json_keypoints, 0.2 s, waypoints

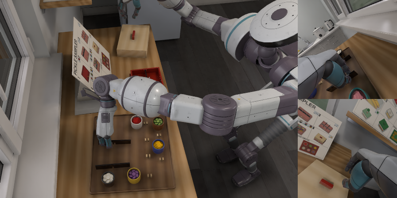R 541 -670 169, 6 -3 -100, 88 -48 7, 27, tips 22 34 153, 30 82 155, 6 82 154. L 917 -17 45, 1 1 -100, -35 -93 -1, 0, tips 21 -47 153, 30 -67 154, 6 -67 154. Base. Camera 1027 670 1102, -27 -59 -76, -91 41 0
{"right": {"points": [534.3, -666.2, 288.5, 520.5, -658.4, 167.2, 562.1, -681.1, 170.3], "thumb": [21.7, 34.1, 152.7], "index": [29.7, 81.9, 154.6], "middle": [5.8, 82.0, 154.1]}, "left": {"points": [916.4, -17.8, 164.8, 913.6, -26.3, 44.7, 920.7, -7.6, 44.9], "thumb": [21.5, -47.1, 152.6], "index": [30.2, -67.0, 154.1], "middle": [6.0, -67.2, 154.4]}, "base": [0.0, 0.0, 0.000]}

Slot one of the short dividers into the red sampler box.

{"right": {"points": [534.0, -666.2, 288.6, 520.0, -658.3, 167.3, 562.0, -681.2, 170.4], "thumb": [21.8, 33.9, 152.7], "index": [29.6, 82.2, 154.6], "middle": [5.8, 83.0, 154.3]}, "left": {"points": [913.0, -20.6, 192.8, 910.2, -29.1, 72.7, 917.2, -10.4, 72.9], "thumb": [23.3, -64.0, 146.8], "index": [29.6, -55.6, 149.4], "middle": [6.0, -60.2, 151.4]}, "base": [-0.1, 0.1, 0.000]}
